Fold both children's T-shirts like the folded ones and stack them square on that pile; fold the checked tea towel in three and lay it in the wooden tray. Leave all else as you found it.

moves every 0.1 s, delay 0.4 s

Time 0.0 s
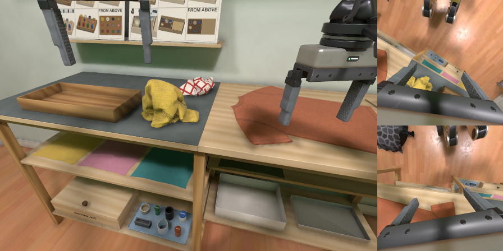C531 R559542326500600500401500488110e603487269 L469516327500600500401500487110e431476267 E493531

hold
E490499
E465498
E432495
E401493
E383492
E383492
E402493
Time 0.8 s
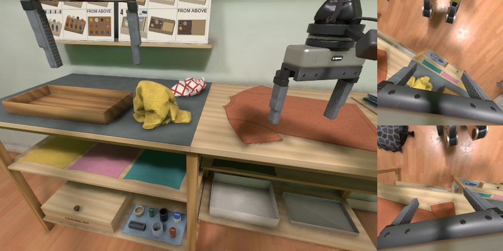C531 R552542330500600500402500480110e600487276 L462516324500600500402500480110e428476262 E489531

E435495
hold
hold
hold
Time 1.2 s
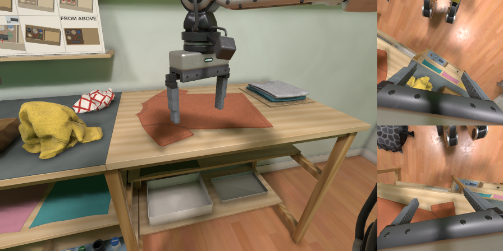C529 R499543342500600500422500438110e567488316 L422516295500600500422500437110e421477225 E462529

hold
hold
hold
hold
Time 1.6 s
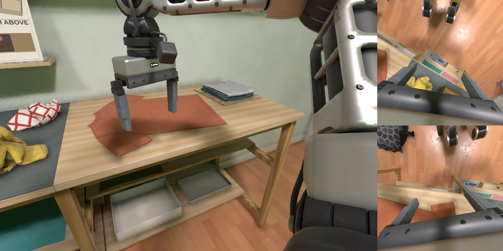C528 R480543340500600500433500426110e551488325 L412517281500600500433500425110e422477211 E452528

R500498500 L500498500
R500493500e500493500 L500493500e500493500
R500486500e500486500 L500487500e500486500
R500481500e500481500 L500481500e500481500
R500477500e500479499 L500477500e501480501
R500475500e500478499 L500475500e501479501
R500477500e500479500 L500476500e501479501
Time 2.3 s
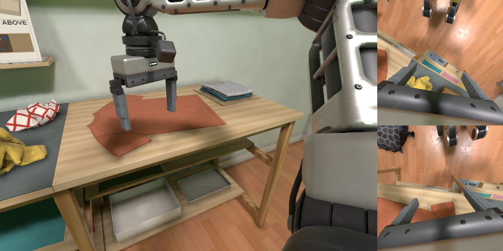C528 R480543340500600500433500425110e551488325 L412516281500600500434500425110e423477211 E452528

R500479500e500479500 L500479500e500479500
R500480500e500479500 L500480500e500479500
R500479500e500479500 L500479500e500479500
R500479500e500479500 L500479500e500479500
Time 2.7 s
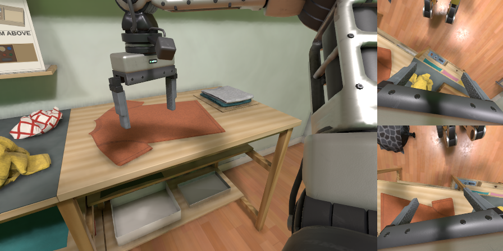C528 R480542340500600500433500425110e551487325 L412515281500600500434500425110e423477212 E452528

R500481500e500480500 L500480500e499479500
R500481500e500480500 L500480500e499479500
R500480500e500479500 L500480500e500479500
R500479500e500479500 L500480500e500479500
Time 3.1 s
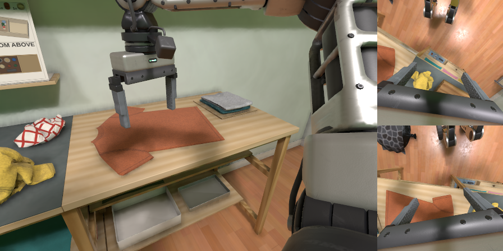C528 R480541340500600500433500425110e551487325 L412515281500600500434500425110e423477212 E452528

R500479500e500479500 L500479500e500479500
R500479500e500479500 L500479500e500479500
R500479500e500479500 L500479500e500479500
R500479500e500479500 L500480500e500479500
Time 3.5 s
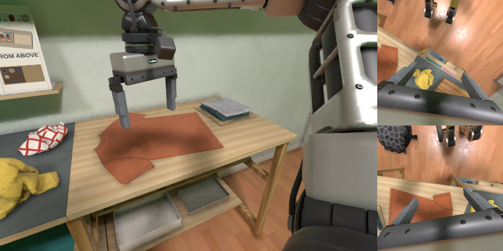C528 R480542340500600500433500425110e551487325 L412515281500600500434500425110e423477212 E452528

R500481500e500480501 L500481500e499479500
R500485500e501481501 L500485500e498479499
R500491500e501486501 L500491500e498485499
L500496500
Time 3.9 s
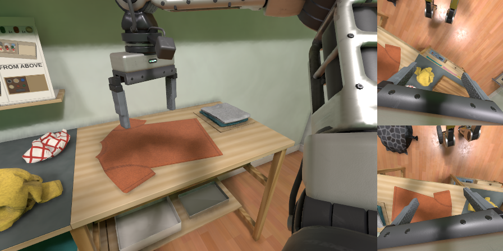C528 R480542340500600500433500425110e551487325 L412515281500600500434500425110e423477212 E452528

hold
hold
hold
hold
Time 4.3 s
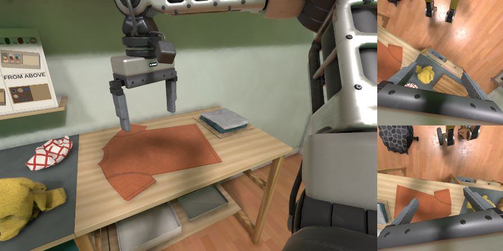C528 R480544340500600500433500425110e551488325 L412517281500600500434500425110e422478211 E452528

R500499500 L500500500
B500500495
B500500486
B500500477
R501500501 L501500501 B500500468
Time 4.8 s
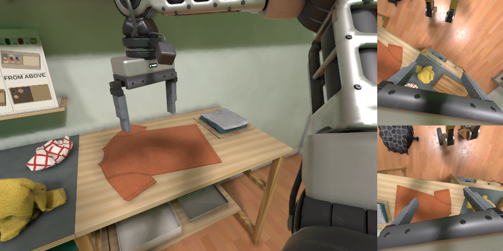C528 R480544340500600500433500425110e551488325 L412517281500600500434500425110e422478211 E452528

B500500460
R501500500 B500500452
B500500444
R501500500 B500500437
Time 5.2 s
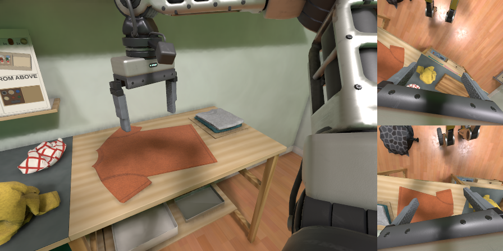C528 R480543340500600500433500425110e551488325 L412517281500600500434500425110e422478211 E452528

L501499501 B500500432
B500500428
B500500424
B500500420
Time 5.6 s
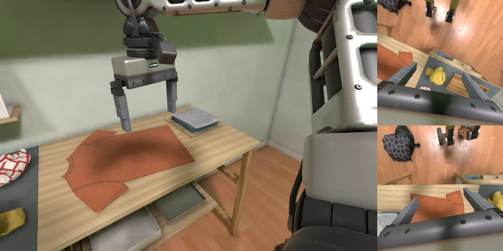C528 R480543340500600500433500425110e551488325 L412517281500600500434500425110e422478211 E452528

L500500500 B500500418
B500500417
B500500418
B500500419
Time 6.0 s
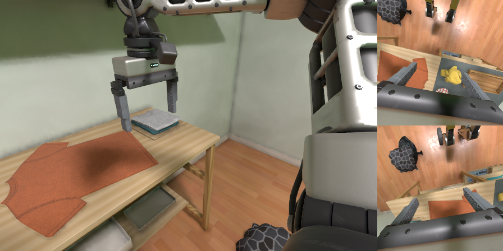C528 R481544340500600500433500425110e551488325 L412517281500600500434500425110e423478212 E452528

B500500421
B500500424
B500500429
B500500434
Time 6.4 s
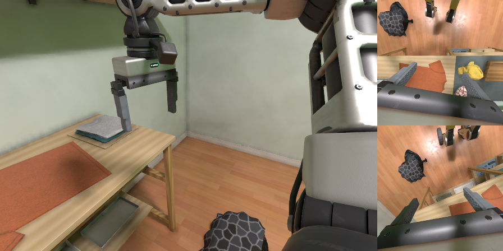C528 R481544340500600500433500425110e551488325 L412517281500600500434500425110e423478212 E452528

B500500440
B500500447
B500500454
L499500499 B500500462
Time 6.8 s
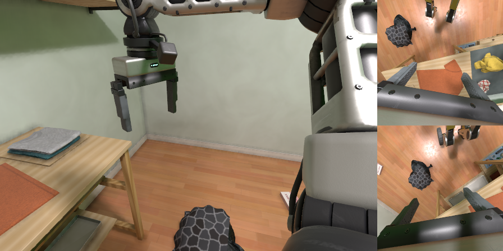C528 R481544340500600500433500425110e551488325 L412517281500600500434500425110e423478212 E452528

B500500471
R499499500 B500500480
B500500489
R499500499 L499500499 B502500498
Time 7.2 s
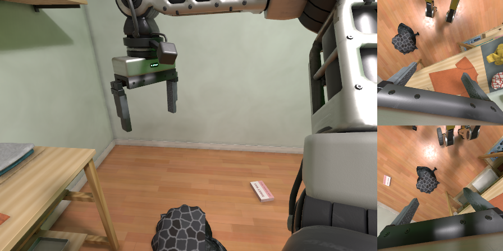C528 R481544340500600500433500425110e551488325 L412517281500600500434500425110e422478212 E452528

B509500509
B520500520
B532501530
R497501502 B543502540
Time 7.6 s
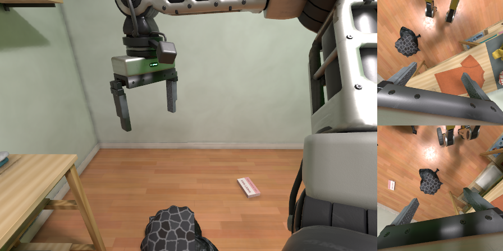C528 R480543340500600500433500425110e551488325 L412517281500600500434500425110e422478211 E452528

L498501500 B551502548
B558503555
R499500500 B563503559
B566504562
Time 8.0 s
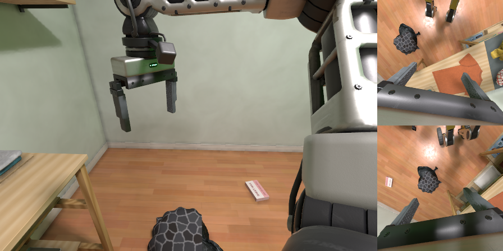C528 R480543340500600500433500425110e551488326 L412517281500600500434500425110e422478211 E452528

B566504564
B565504563
B561503559
B556503554
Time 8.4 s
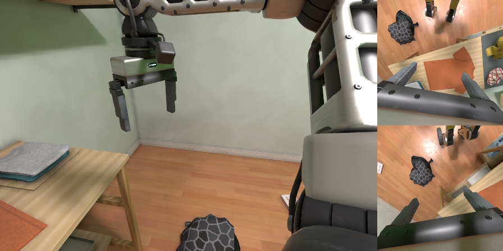C528 R480543340500600500433500425110e550488325 L412517281500600500434500425110e422478211 E452528

B549503547
B541502539
B531501530
B520500519
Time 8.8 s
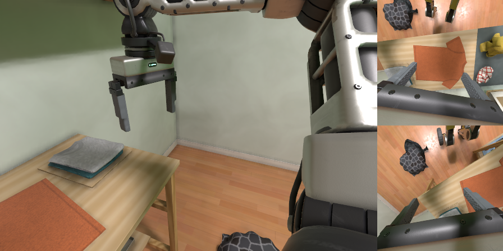C528 R480543340500600500433500425110e551488325 L412517281500600500434500425110e422478211 E452528

B508500508
R503499499 L502499500
hold
R501500500 L501500500
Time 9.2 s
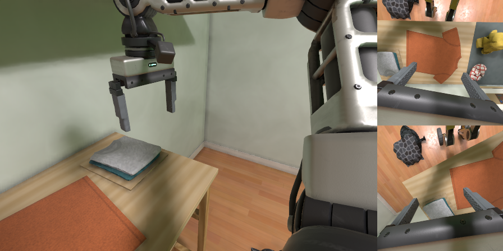C528 R480543340500600500433500425110e551488325 L412517281500600500434500425110e423478211 E452528

hold
hold
R500500500
hold
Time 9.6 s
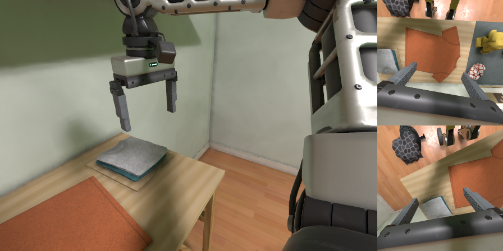C528 R480543340500600500433500425110e551488325 L412517281500600500434500425110e422478211 E452528

hold
E507504
E528514
E560530
E594547
